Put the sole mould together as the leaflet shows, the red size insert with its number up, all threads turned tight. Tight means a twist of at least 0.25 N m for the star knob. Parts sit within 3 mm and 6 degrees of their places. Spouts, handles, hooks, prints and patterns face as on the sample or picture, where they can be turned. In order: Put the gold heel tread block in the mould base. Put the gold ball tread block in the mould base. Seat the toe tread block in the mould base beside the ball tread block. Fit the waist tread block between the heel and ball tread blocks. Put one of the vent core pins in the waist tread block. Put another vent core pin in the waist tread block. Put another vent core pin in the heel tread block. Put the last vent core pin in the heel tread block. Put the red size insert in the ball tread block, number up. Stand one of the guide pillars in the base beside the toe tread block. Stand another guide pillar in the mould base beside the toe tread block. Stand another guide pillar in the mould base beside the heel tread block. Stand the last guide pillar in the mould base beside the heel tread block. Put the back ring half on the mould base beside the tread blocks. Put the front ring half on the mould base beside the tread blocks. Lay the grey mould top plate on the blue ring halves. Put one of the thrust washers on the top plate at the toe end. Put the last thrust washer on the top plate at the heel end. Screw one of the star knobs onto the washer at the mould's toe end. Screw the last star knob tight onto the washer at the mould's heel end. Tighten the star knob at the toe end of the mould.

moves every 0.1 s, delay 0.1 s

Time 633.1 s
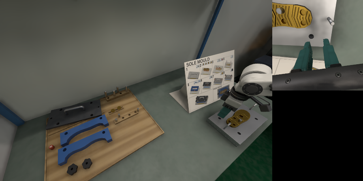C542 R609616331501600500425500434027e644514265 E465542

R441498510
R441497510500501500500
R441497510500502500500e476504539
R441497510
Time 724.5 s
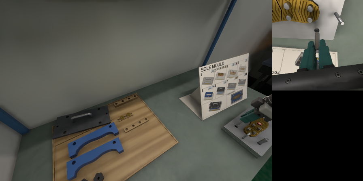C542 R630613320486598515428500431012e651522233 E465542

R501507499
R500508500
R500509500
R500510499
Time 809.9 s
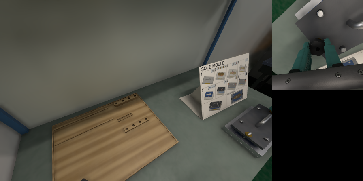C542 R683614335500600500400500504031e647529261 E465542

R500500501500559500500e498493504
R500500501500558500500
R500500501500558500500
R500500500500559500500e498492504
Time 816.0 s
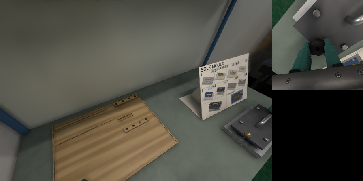C542 R683615335500600500401500515031e647532260 E465542

R500500500500559500500
R500500500500559500500
R500500500500558500500
R500500500500558500500
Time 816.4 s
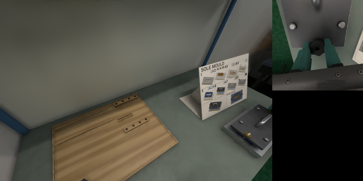C542 R683615335500600500448500586031e648532260 E465542

R500500500500559500500
R500500500500559500500
R500500500500559500500
R500500500500559500500
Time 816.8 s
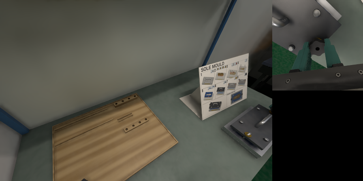C542 R683615335500600500532500595031e648533260 E465542

R500500500500559500500
R500500500500559500500
R500500500500555500513
R500500500500535500500
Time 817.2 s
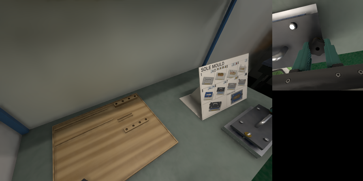C542 R683615335500600500593500537031e648533259 E465542

Re491462520
Re485445533
hold
hold
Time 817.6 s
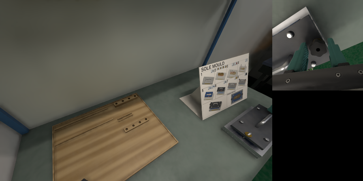C542 R683614335500600500599500517044e644519268 E465542

R499500499500496500500
R499500500500476500500
R500500500500454500500
R501500500500444500500e503508494
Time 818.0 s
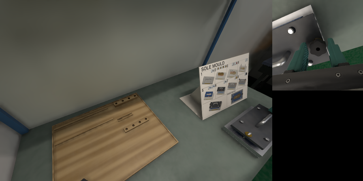C542 R683614335500600500592500540044e644519267 E465542

R500500500499442500500
R500499500499441500500
R500500499500441500500e503507495
R500500500500441500500
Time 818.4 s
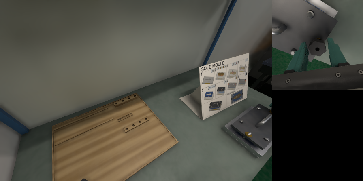C542 R683614335500600500518500598044e646524264 E465542

R500500500500441500500
R499500500500441500500e503508497
R500499500500441500500
R500500500500441500500e501504499
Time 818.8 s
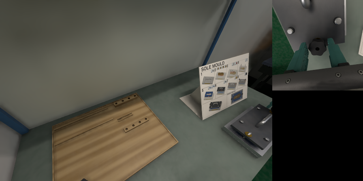C542 R683614335500600500445500583044e647527262 E465542

R500500500500442500500
R500499500500442500500
R500500500499441500500e500505499
R500500500500441500500
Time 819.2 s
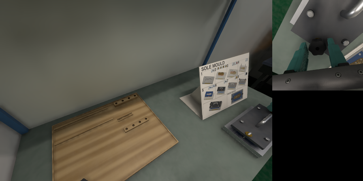C542 R683614335500600500401500512044e647529261 E465542

R499500500500441500500e501505498
R500500499500441500500
R500499500500441500500e501503499
R500499500500442500500
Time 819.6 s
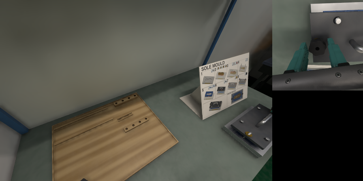C542 R683614335500600500428500431044e648531260 E465542

R500500500500442500500e501501500
R500501499500441500500
R500500500500441500500
R500500500500441500500e500502499
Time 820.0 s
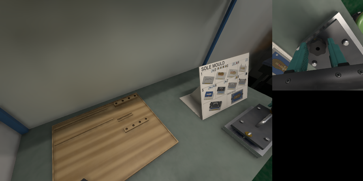C542 R683614335500600500506500400044e648532260 E465542

R500499500500445500460
R500499500500466500460
R500500500500488500460
hold
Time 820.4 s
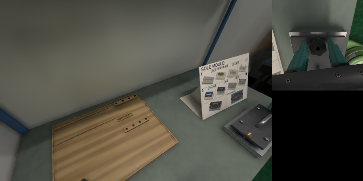C542 R683614335500600500564500423034e648534259 E465542

R500500500500500500466
hold
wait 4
R500500500500524500500
R500500500500548500500
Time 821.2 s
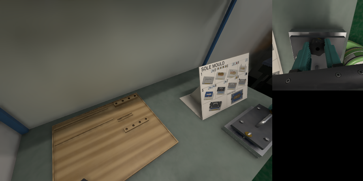C542 R683614335500600500564500423031e648534259 E465542

R500500500500558500500e500494501
R500500500500559500500
R500500500500559499500e500494501
R500500500500559499500
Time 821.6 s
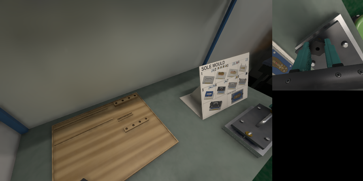C542 R683613335500600500491500400031e648532260 E465542

R500500500500559500500e500496502
R500500500500559499500
R500500500500558499500e500494503
R500500500500558500500
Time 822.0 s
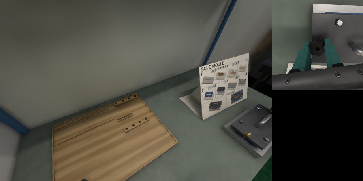C542 R683614335500600500418500443031e647532260 E465542

R500500500500559500500
R500500500500559499500e500494505
R500500501500559500500
R500500501500559500500e498492505
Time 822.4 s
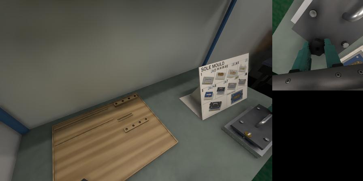C542 R683614335500600500407500536031e647529261 E465542

R500500500500559500500
R500500500500559500500
R500500500500559500500e498493504
R500500500500559500500
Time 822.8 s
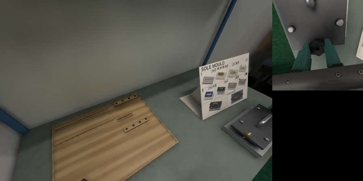C542 R683614335500600500458500591031e647527262 E465542

R500500500500559500500e498493505
R500500500500559500500
R500500500500558500500e497492506
R500500500500558500500
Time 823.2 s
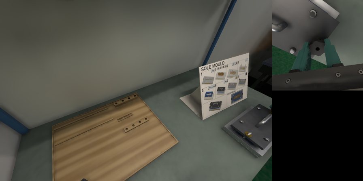C542 R683614335500600500542500591031e646524264 E465542

R500500500500559500500e496491507
R500500500500555500500
R500500500500535500500
R500500500500513500500
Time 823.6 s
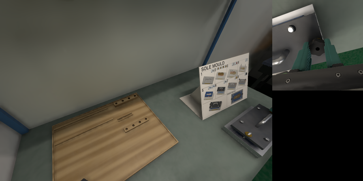C542 R683614335500600500596500528031e644520267 E465542

hold
hold
hold
Re503507495
Re506515490
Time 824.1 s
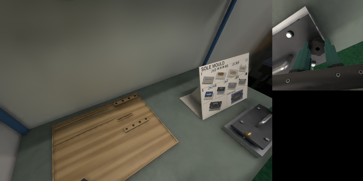C542 R683614335500600500599500517031e644520267 E465542

Re507520488
Re506522487
Re505524488
hold
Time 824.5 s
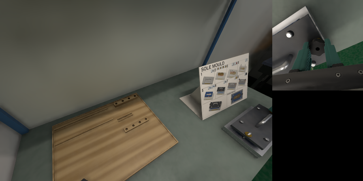C542 R683614335500600500599500517031e647527262 E465542

hold
hold
hold
R500500500500500500513
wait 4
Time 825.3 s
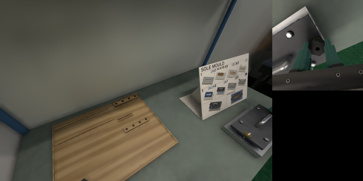C542 R683615335500600500599500517031e647531261 E465542

hold
hold
hold
R500496500500500500504
R499488500
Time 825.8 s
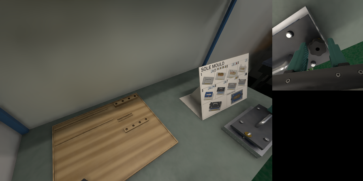C542 R683615335500600500599500517048e647531260 E465542

R495479499500497500500e504506487
R486473497500492500500e505501481
R472474495500486500500e505488479
R455478494500477500500e504479477
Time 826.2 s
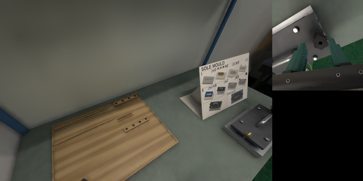C542 R680606334500600500597500522048e649530256 E465542

R444488491500470501500
R438496490500467501500
R436501490500466501500e502495487
R435504490499466500500e501496492
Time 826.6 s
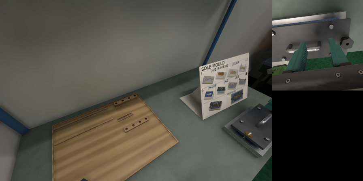C542 R658600331500600500581499559048e650524247 E465542

R436506490499466500500e500498499
R436507491500467501500e499501505
R436506492500468501500e499501508
R436506493500468501500e498501514
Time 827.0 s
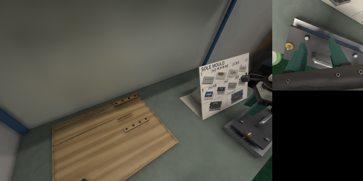C542 R631602327501600500542500591048e650523245 E465542

R436506493499469501500
R436505493499469500500
R436506494500469500500
R436506494500470501500e489506537
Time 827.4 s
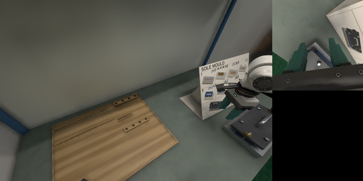C542 R600605323501600500490500600048e648525258 E465542

R437506495500471501500e486505541
R437505495500471501500e481507545
R436506495500471500500e475509550
R436505494500471500500e471508551
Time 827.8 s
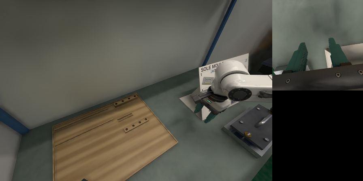C542 R576608321500600500453500588048e643528272 E465542

R437505494500471501500
R437506492500471501500
R437506490500470500500
R437506488500470500500e449507548
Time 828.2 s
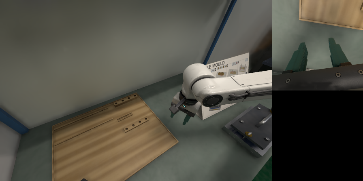C542 R548610318500600500420500560048e628531294 E465542

R438506486500470500500
R439505483500470501500
R440505480500470501500e442507532
R441505477500469500500e436504529
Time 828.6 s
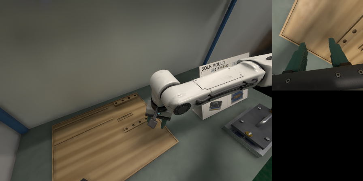C542 R521612312500600500402500519048e605534313 E465542

R442506472500469500500e434505524
R445506468500470500500e436507518
R447504465500470501500e437506512
R449505463500470501500e434507506
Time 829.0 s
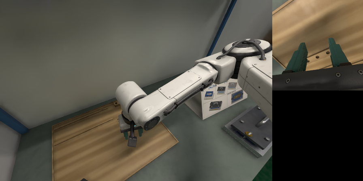C542 R497615300501600500404501473048e577537323 E465542

R450505461500470500500e435507502
R452505458500470500500e435507497
R454505457500471501500e437506492
R456504456499472501500e438503487
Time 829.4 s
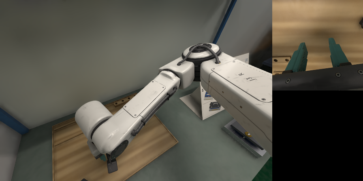C542 R475618284501600500425501433048e548540324 E465542

R461504459499475500500
R470503466500480500500
R480502476500486500500
R488501486500492501500
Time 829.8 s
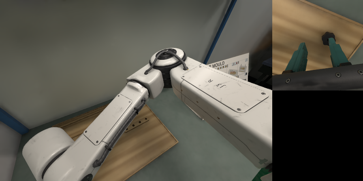C542 R458620266501600500455500411048e524542318 E465542

R494501493500496501500
R498500497
hold
hold
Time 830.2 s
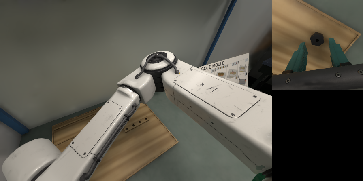C542 R455620262500600500462500407048e520543316 E465542

hold
R500507501
R500515501
R500518501e500508499
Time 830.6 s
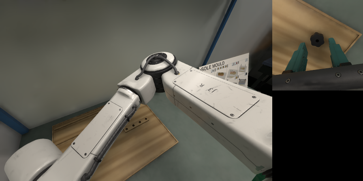C542 R455622263500600500462500408048e520543316 E465542

R500516500
R500514500
R500511500500500500460
R500506500500500500460
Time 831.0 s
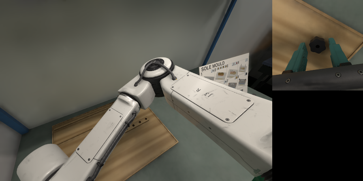C542 R455629263500600500462500408048e520547315 E465542

R500502500500500500460
hold
R500500500500500500460
R500500500500500500463
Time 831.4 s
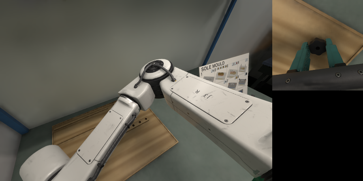C542 R455630263500600500462500407032e519548315 E465542

hold
hold
R500498500
R501491500
R503484502
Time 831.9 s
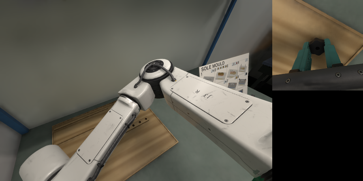C542 R455630263500600500462500407031e519548315 E465542

R510481511
R519481522e526484513
R529484535e541482517
R537488543e553480518
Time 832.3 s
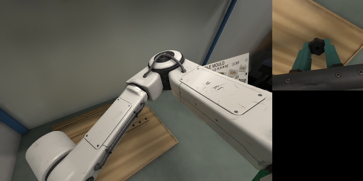C542 R461622269500600500462500407031e526543318 E465542

R542491548
R543493548
R544494546500499500500e559484506
R546494544500497500500e560483501
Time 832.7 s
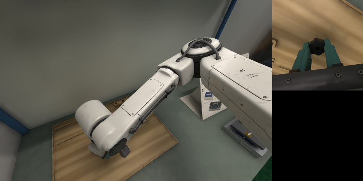C542 R481618292499600500463500407031e557534325 E465542

R550494540500495499500e561483497
R553494537500494499500e560482492
R555495532500492500500e560481487
R557494528501490500500e558481482
